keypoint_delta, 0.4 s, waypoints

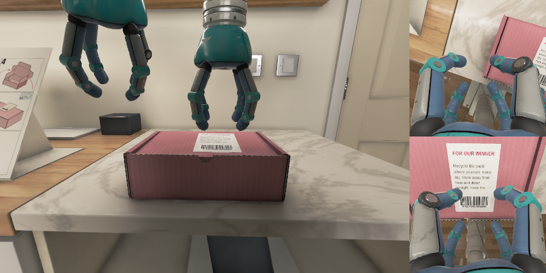R 27 39 282, 0 100 8, 68 6 -73, 62, tips 0 -37 124, 38 0 124, 0 38 124, -39 0 124. L -127 -14 259, -21 89 40, 53 -24 82, 48, tips 0 31 124, 30 0 123, 0 -30 123, -30 0 123. Base. Head 4 14. Camera 161, 0 24 97, 100 0 0

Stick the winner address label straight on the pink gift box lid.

R565447498504501497497501503t500500500i499500499m500498499r501500500 L500500500504498505497502494t500503500i504500500m500496500r496500500 B500500500
